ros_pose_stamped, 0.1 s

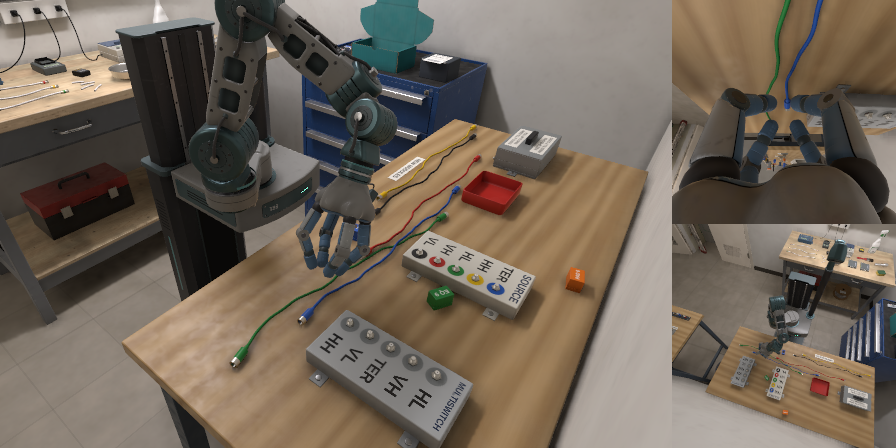R 450 -151 75, 4 -50 -86, 75 -56 36, 32, tips 0 -26 158, 25 0 158, 0 25 157, -25 0 157. Base. Camera 816 -606 583, -49 65 -58, 79 62 2
pose: {position: {x: 0.4500, y: -0.1506, z: 0.0751}, orientation: {x: 0.878, y: 0.402, z: -0.090, w: 0.244}}
gripper: {position: 0.0322}
thumb: {thumb_x: 0.0000, thumb_y: -0.0261, thumb_z: 0.1578}
index: {index_x: 0.0254, index_y: 0.0000, index_z: 0.1579}
middle: {middle_x: 0.0000, middle_y: 0.0251, middle_z: 0.1572}
ring: {ring_x: -0.0252, ring_y: 0.0000, ring_z: 0.1572}
base: {forward: 0.0000, left: 0.0000, turn_left: 0.000}

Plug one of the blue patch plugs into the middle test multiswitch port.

pose: {position: {x: 0.4509, y: -0.1510, z: 0.0751}, orientation: {x: 0.877, y: 0.402, z: -0.093, w: 0.247}}
gripper: {position: 0.0329}
thumb: {thumb_x: 0.0000, thumb_y: -0.0260, thumb_z: 0.1578}
index: {index_x: 0.0253, index_y: 0.0000, index_z: 0.1579}
middle: {middle_x: 0.0000, middle_y: 0.0254, middle_z: 0.1573}
ring: {ring_x: -0.0254, ring_y: 0.0000, ring_z: 0.1573}
